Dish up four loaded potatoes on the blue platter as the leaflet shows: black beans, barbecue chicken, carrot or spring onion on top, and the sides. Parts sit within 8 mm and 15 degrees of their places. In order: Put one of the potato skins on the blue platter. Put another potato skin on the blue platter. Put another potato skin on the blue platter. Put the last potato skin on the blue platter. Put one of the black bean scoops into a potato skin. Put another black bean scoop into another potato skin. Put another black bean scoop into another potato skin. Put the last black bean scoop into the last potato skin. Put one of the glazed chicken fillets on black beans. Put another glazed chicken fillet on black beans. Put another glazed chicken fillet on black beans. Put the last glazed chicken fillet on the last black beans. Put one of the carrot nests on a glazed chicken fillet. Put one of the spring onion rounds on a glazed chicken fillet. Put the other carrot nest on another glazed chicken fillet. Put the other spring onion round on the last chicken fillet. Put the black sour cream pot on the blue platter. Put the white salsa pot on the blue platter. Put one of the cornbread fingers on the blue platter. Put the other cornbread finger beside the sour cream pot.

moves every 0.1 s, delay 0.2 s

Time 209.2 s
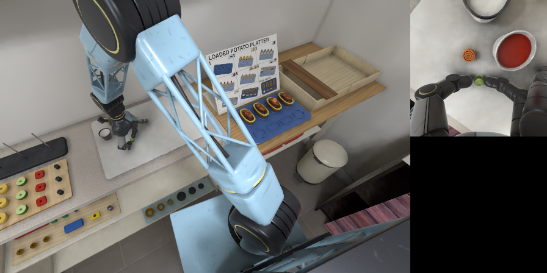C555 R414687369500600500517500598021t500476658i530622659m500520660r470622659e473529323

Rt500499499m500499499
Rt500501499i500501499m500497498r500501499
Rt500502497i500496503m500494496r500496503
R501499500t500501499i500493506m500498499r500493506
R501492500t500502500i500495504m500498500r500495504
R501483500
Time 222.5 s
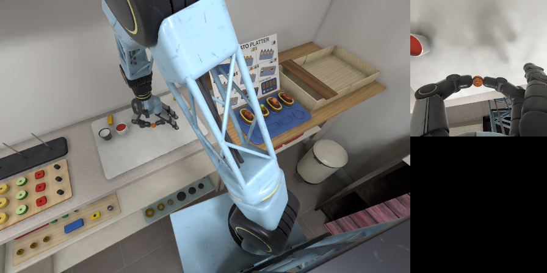C555 R448667379499600500599501515018t500476658i530601673m500518660r470599674e491513310

R557497513500511500500
R558498513500511499500m500496499r500501500
R557498514500511499500
R557498514500511499500
R557498514500511499500
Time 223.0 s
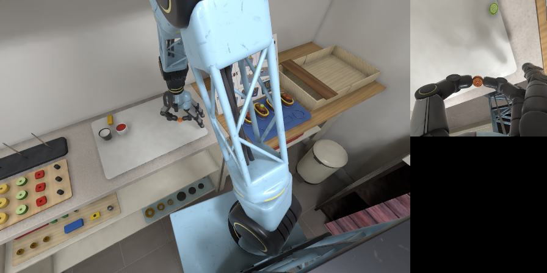C555 R475666385499600500600501497019t500476658i530600673m500518660r470599674e500510311

R557497514500511499500
R557497514500511500500
R558498513500511500500
R558498513500511499500
R557498513500511499500
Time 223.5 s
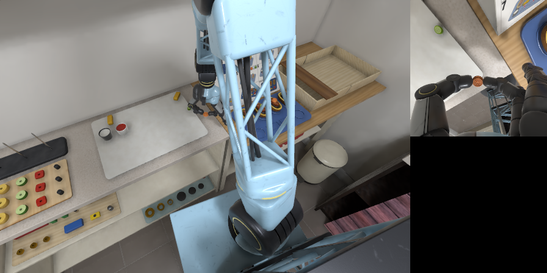C555 R505664392499600500597501477019t500476658i530600673m500518660r470600674e510509315

R557497514500511499500
R557498514500511499500
R556499514500510499500
R549502512500509499500
R541503510500508500500e513506516
